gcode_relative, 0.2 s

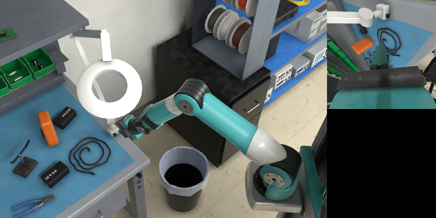R 793 -396 1050, 58 -37 -72, -62 37 -69, 0. Camera 541 560 2274, 6 -66 -75, -100 -8 -1

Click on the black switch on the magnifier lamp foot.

G91 G1 X8.7 Y-6.5 Z-10.0 A0.1 B-0.6 C-1.0 S0.0
